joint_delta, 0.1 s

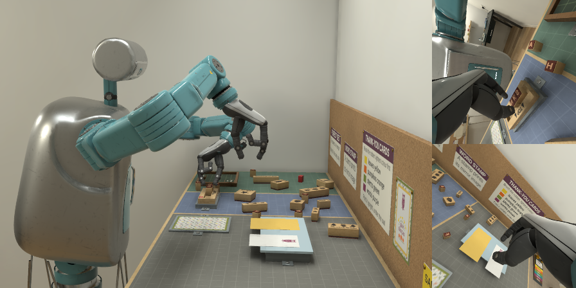R joints 139 65 -91 127 84 -97 75, 463 -283 1065, 0 0 -100, 96 -27 0, 17, tips 15 24 124, 16 69 126, 6 44 74. L joints 95 28 -77 91 129 -103 -132, 417 74 914, -11 -47 -88, 97 -23 0, 12, tips 15 -28 125, 15 -66 126, 6 -45 62. Torso joints 191. Base. Camera 183 -1416 1276, 17 97 -16, 99 -17 0

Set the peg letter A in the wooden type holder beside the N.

R499500499500499501501501t500500500i500500500m500500500 L545537499535531528602505t500504500i500496500m500501507 B500500500
